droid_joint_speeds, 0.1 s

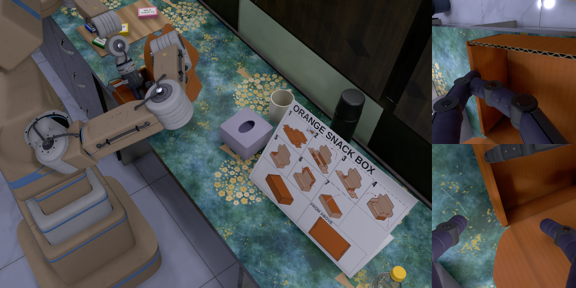R joints 117 27 -103 97 -69 26 92, 419 -140 936, 1 29 -96, 30 91 28, 78, tips 0 -48 146, 0 47 147. L joints 96 10 -98 101 -44 1 92, 352 -83 866, 0 -61 -79, 0 79 -61, 0, tips 0 -27 136, 0 -34 156. Torso joints 411. Base. Camera -32 -1018 2006, 35 49 -80, 81 -58 0

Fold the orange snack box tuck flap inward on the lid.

[-0.25, 0.55, 0.21, -0.32, 0.27, 0.46, 0.48, 0.37, 0.000, 0.000, 0.000, 0.000, 0.000, 0.000, 0.00, 0.00, 0.00, 0.00, 0.00, 0.00, 0.00, 1.00, 0.000, 0.000, 0.000, 0.000, -0.010, 0.005, -0.001, 0.000, 0.000, 0.00]
